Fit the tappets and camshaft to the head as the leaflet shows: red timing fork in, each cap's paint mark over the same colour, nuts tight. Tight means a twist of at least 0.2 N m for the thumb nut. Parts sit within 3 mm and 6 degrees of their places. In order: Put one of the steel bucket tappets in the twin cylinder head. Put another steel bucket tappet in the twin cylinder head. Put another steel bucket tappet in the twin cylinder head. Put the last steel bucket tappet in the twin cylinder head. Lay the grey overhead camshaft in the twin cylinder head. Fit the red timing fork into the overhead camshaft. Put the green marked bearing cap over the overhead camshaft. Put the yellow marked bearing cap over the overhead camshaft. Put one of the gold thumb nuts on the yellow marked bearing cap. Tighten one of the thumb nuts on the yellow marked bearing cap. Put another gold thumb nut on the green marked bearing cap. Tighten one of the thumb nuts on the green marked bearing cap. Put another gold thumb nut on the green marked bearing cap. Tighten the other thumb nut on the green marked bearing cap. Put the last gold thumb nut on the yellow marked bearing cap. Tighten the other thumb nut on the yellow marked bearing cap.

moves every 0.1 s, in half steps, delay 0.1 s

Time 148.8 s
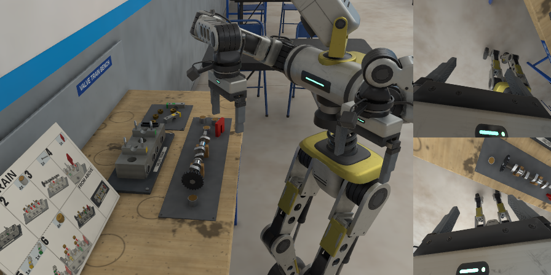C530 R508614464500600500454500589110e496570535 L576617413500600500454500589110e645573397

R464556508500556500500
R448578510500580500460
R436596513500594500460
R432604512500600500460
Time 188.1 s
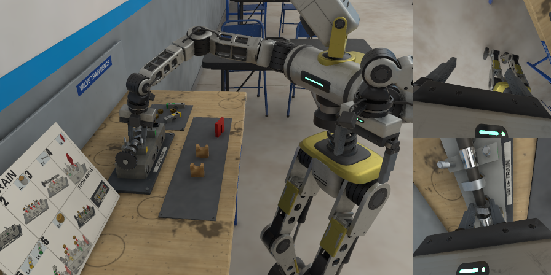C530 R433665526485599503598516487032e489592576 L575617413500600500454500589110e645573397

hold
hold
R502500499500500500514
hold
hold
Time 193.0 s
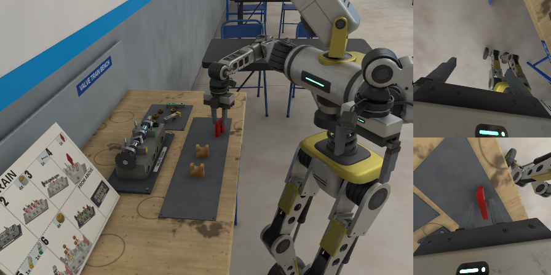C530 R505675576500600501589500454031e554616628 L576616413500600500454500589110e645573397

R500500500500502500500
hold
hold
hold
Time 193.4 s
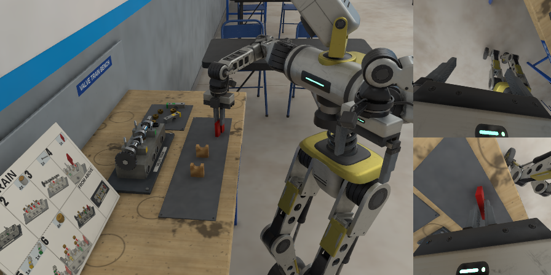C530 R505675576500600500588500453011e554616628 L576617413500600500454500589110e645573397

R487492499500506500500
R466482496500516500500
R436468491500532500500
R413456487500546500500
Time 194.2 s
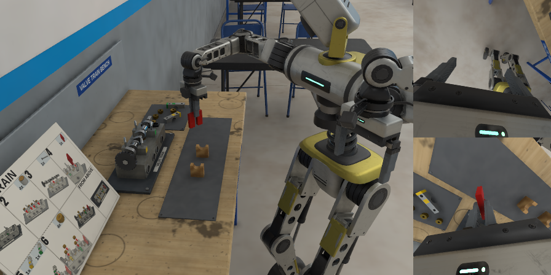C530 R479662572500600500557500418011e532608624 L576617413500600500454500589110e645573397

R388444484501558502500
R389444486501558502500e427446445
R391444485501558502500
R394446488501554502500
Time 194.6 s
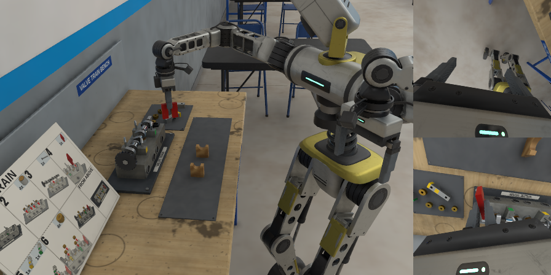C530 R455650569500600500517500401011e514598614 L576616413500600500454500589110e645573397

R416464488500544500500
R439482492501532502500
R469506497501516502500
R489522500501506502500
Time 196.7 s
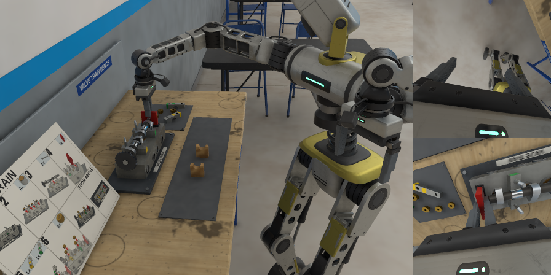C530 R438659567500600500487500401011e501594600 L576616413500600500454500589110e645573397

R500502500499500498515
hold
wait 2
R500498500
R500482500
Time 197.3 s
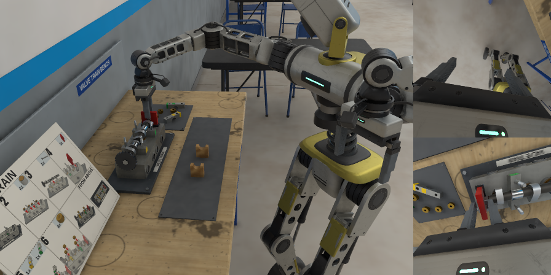C530 R438659567501600500487500401026e501594600 L576617413500600500454500589110e645573397

R501466502500502500500
R506464519500512500500
R511474543500524500500
R518494577500542500500
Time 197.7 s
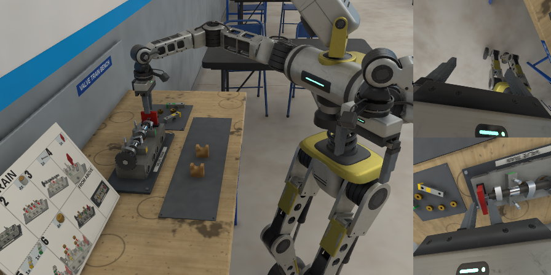C530 R439654568501600500483500401026e502593601 L576617413500600500454500589110e645573397

R526514602500558500500
R530526617500568500500
R530528619500570500500
R529528622500570500500
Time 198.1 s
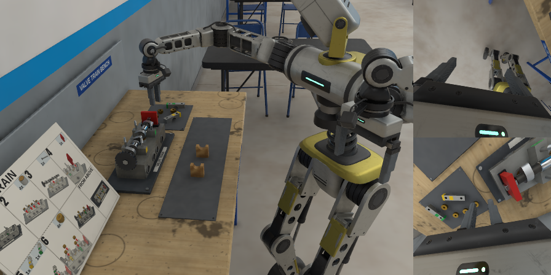C530 R443655588500600499447500415026e511597612 L576617413500600500454500589110e645573397

R529528622500570500540
R531528621502570499540
R530528619502568499540
R528528618500568500540
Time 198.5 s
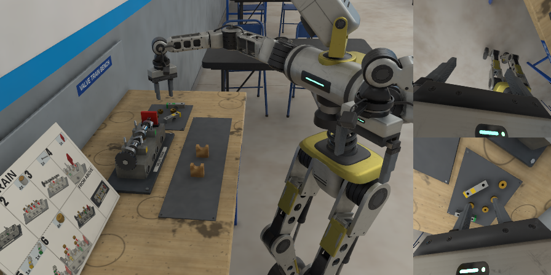C530 R450661614500600499412500453062e522603619 L576616413500600500454500589110e645573397

R528528614500566500500
R523534590502552499500
R515540559502534499500
R506542530503516501500
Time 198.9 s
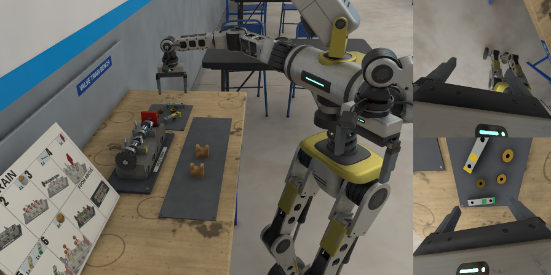C530 R456668637500600499400500497102e525604621 L576616413500600500454500589110e645573397

R502540510
R500528500500500500500
R499514498
hold
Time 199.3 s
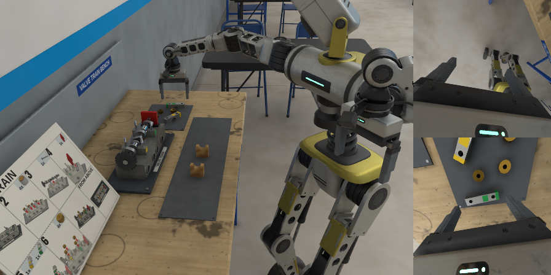C530 R456676640500600499400500505102e524604620 L576616413500600500454500589110e645573397

R499502498
hold
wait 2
R500508500
R500518500
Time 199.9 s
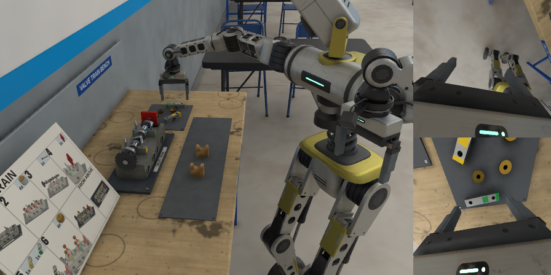C530 R456676640500600499400500504102e523604620 L576617413500600500454500589110e645573397

R500530500502500499500
R499536498
R499532498
R500522500
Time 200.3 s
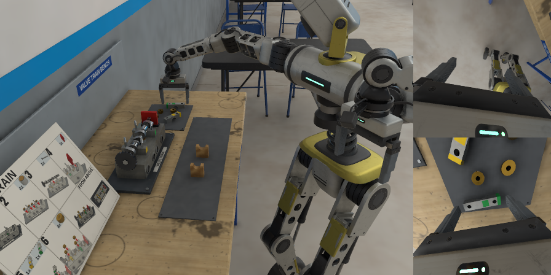C530 R456682640500600500400500504102e521604619 L576617413500600500454500589110e645573397

R500512500
hold
R500500500
R500498500501498502468
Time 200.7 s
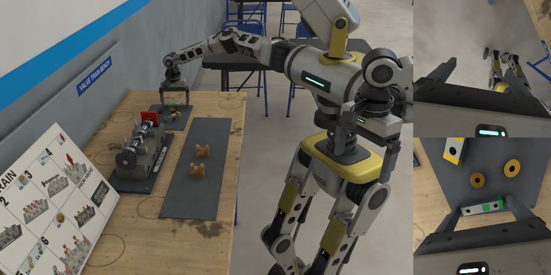C530 R456685640500600500400500504102e520604618 L576617413500600500454500589110e645573397

hold
R500500500500500500500
hold
hold
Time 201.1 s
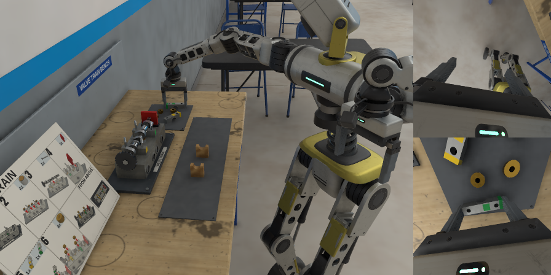C530 R456685640499600500400499504083e520604618 L576616413500600500454500589110e645573397

hold
R502484499
R500464496500496500500
R496436480500482500500
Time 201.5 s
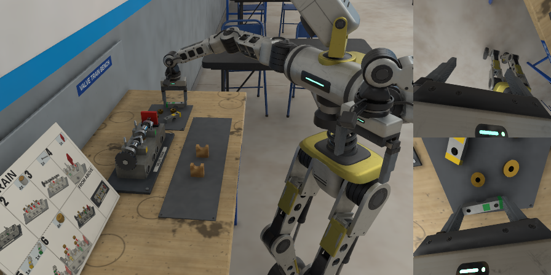C530 R456683640500600500400500503083e521604619 L576617413500600500454500589110e645573397

R491416461500464500500
R484418433500438500500
R479436409499414498500
R475454394499400498500
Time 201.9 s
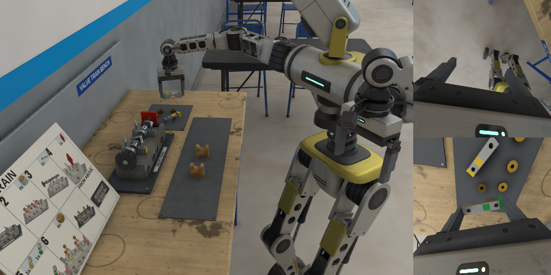C530 R454667629499600500405499470083e526604621 L576616413500600500454500589110e645573397

R474462386500394500500
R474466386500392500500
R474468386499392498500
R474470386499392498500
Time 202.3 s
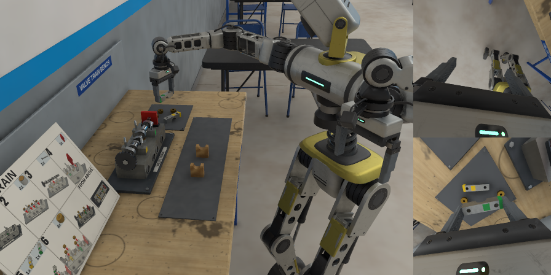C530 R448659606500600500454500411083e521602619 L576616413500600500454500589110e645573397

R474468386498392501500
R475466387498392501500e453474458
R474466386500392500500
R472466386500392500500
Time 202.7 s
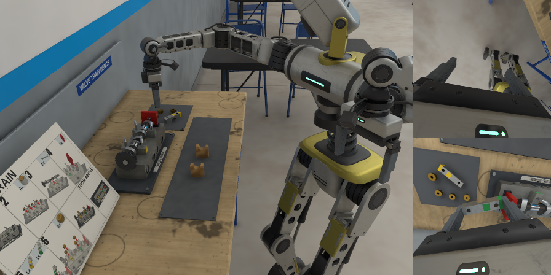C530 R443652582500600500531500405083e511599611 L576616413500600500454500589110e645573397

R474470387499392498500
R476468391498396501500
R478472397498402501500
R483490419500422500500
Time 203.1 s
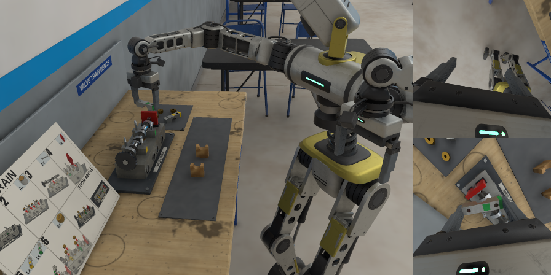C530 R438645558500600500589500454083e500594598 L576617413500600500454500589110e645573397

R486512443500446500500
R491528471498472501500
R498534490500490500500
R500526500e500504500
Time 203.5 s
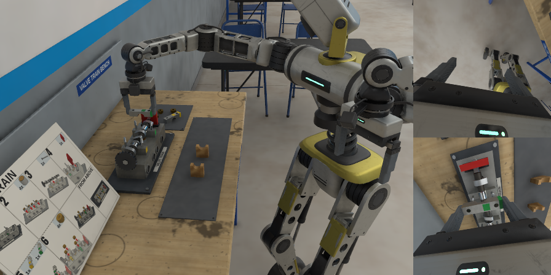C530 R435648547500600500599500487083e494593589 L576617413500600500454500589110e645573397

R500514500e503496501
R500504500498500501500
hold
hold
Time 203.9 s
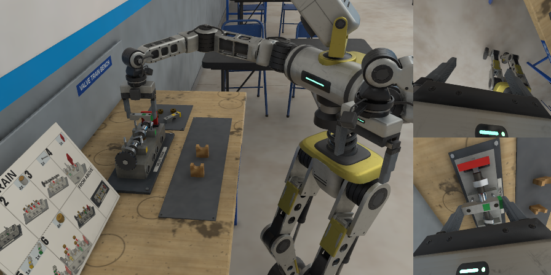C530 R435651547500600500599500487083e494594589 L576617413500600500454500589110e645573397

R500500500
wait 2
R500508500
R502516499
R502526499
R500530500
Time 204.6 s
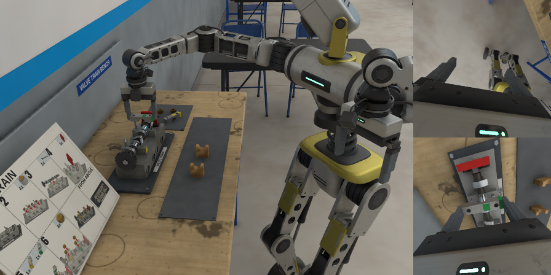C530 R436653547500600500599500487083e494594589 L576617413500600500454500589110e645573397

R501534502
R500532500
R500524500
R500516500501500502500
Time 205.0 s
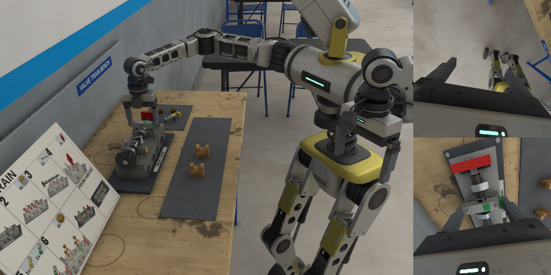C530 R436660547500600500599500487083e494597589 L576617413500600500454500589110e645573397

R500508500
hold
hold
R500504500502500499513
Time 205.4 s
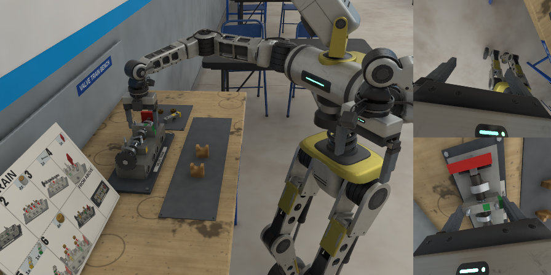C530 R436662547500600500599500487083e494597589 L576617413500600500454500589110e645573397

hold
R500502500500500500500
hold
R500496500
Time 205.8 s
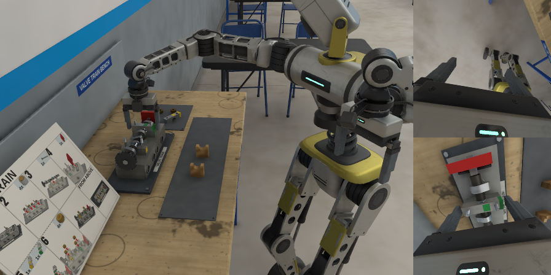C530 R436662547500600500599500487096e494598589 L576617413500600500454500589110e645573397

R501484502
R500468506500498500500
R508452525500490500500
R514446546500480500500
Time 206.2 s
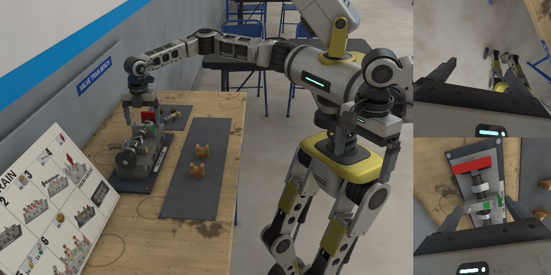C530 R436657548500600500599500489096e494597590 L576617413500600500454500589110e645573397

R524464577500466500500
R531490600500456500506
R534508613500452500500
R534510613500450500500
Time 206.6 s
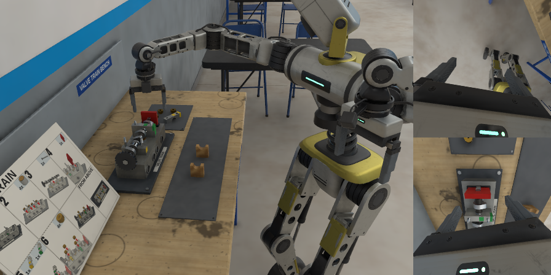C530 R441652566500600500599500515102e502596601 L576617413500600500454500589110e645573397

R534512613502450499500
R534514613502450499500
R534518613499450498500
R533522610499452498500
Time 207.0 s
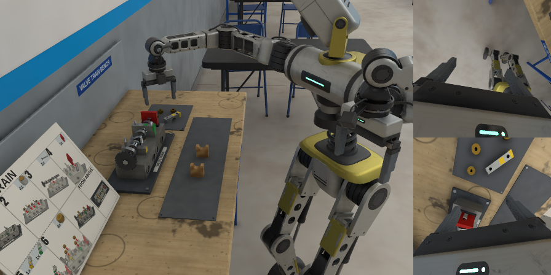C530 R448654590499600500587500549102e515600614 L576617413500600500454500589110e645573397

R528538592502460499500
R521554569502468499500
R515568543500480500500
R508570525500488500500
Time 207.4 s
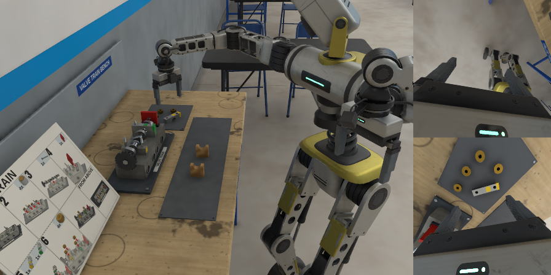C530 R454664608500600500570500571102e524603621 L576616413500600500454500589110e645573397

R503560512
R500544504
R500526500
R502512499
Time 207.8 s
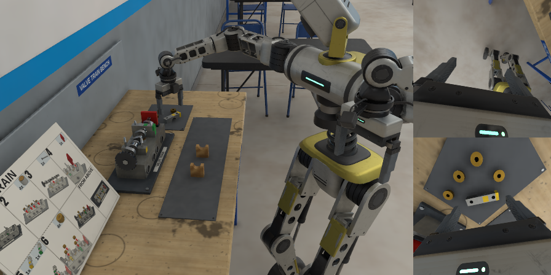C530 R455675610500600500568500573102e524604620 L576617413500600500454500589110e645573397

R499504498
hold
R500502500
hold
R500500500
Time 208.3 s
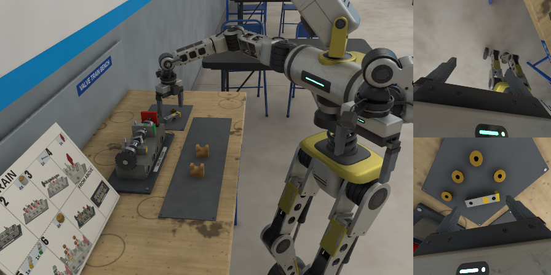C530 R455676610500600500568500573102e524604620 L576617413500600500454500589110e645573397

hold
R500500500
R500508500
R500518500
R500530500
R500536500
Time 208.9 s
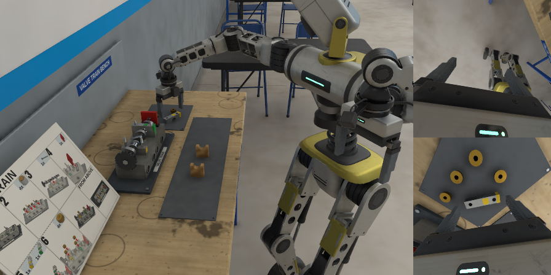C530 R455679610500600500568500573102e523604620 L576617413500600500454500589110e645573397

R500532500
R500522500
R500512500
hold
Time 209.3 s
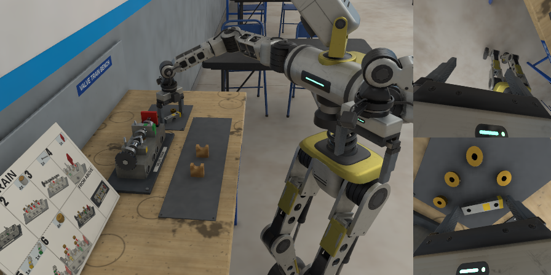C530 R455685610500600500568500573102e521604619 L576617413500600500454500589110e645573397

hold
R500500500501500502468
hold
hold
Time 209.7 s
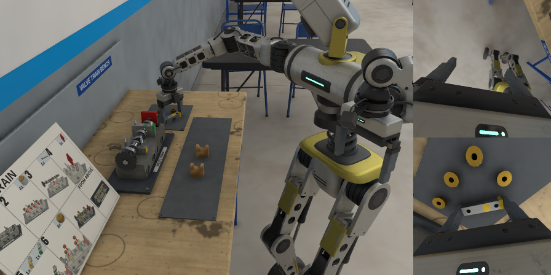C530 R454685610499600500568500573083e521604619 L576617413500600500454500589110e645573397

hold
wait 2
R500482500
R500458500
R499424498
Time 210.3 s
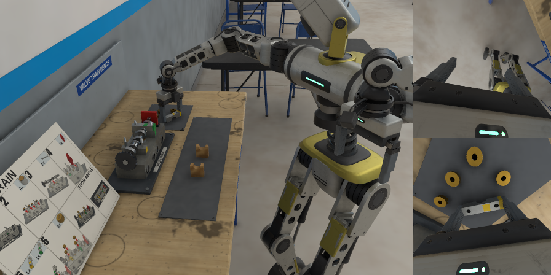C530 R455683610499600500568500573083e522604619 L576617413500600500454500589110e645573397

R500398494499502498500
R493388473499508498500
R486396448500516500500
R477422416500524500500
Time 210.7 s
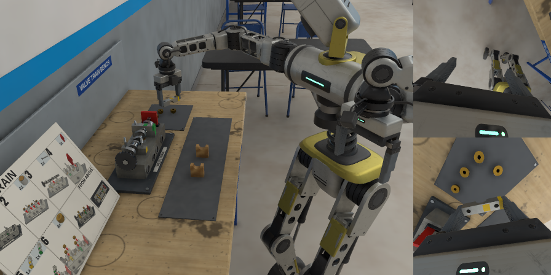C530 R454662606500600500571500570083e525603621 L576616413500600500454500589110e645573397

R472452393500530500500
R470474381500534500500
R470484376500536500500
R470486376500538500500e437484443
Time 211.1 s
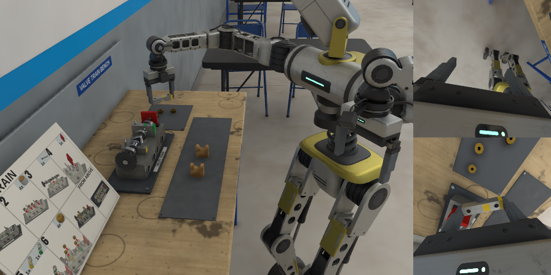C530 R448652584500600501585500553083e515601615 L576617413500600500454500589110e645573397

R468486377498538501500e436480437
R468486377498536501500e440480431
R470488376500536500500
R468486377500536500500
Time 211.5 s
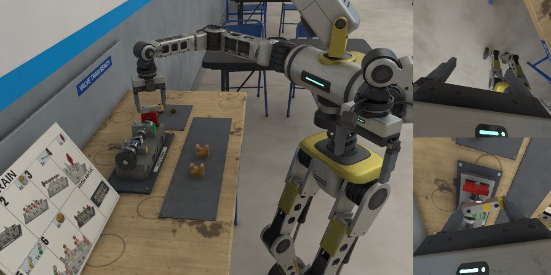C530 R442650558500600500596500528083e502597602 L576617413500600500454500589110e645573397

R468488377498536501500
R468488377498536501500
R470488381501536502500
R475492400501530502500
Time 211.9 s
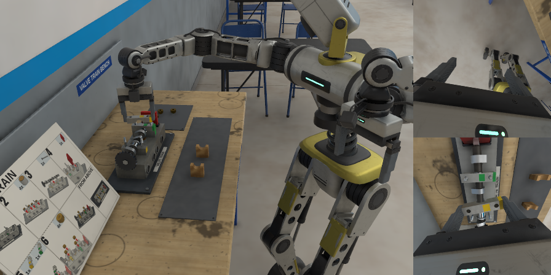C530 R435647531501600500600499501083e490595581 L576616413500600500454500589110e645573397

R483500425499522503500
R490516459498514501500
R494528485
R497524499
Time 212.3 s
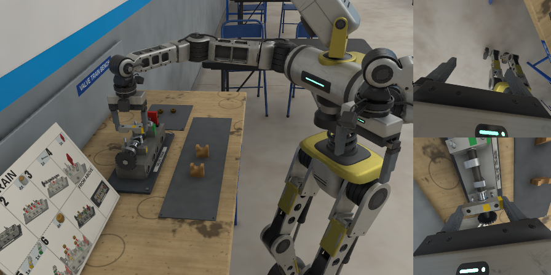C530 R432648518500600500599500487083e486595565 L576617413500600500454500589110e645573397

R500514500
hold
hold
hold
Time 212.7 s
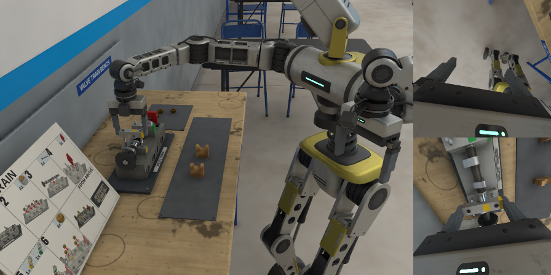C530 R432651518500600500599500487083e486597565 L576617413500600500454500589110e645573397

R501508502
R501518502
R500526500
R500532500
R500534500
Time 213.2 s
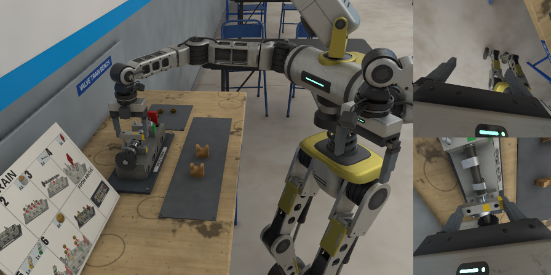C530 R432654518500600500599500487083e486598565 L576617413500600500454500589110e645573397

R500532500
R500526500
R500518500
hold
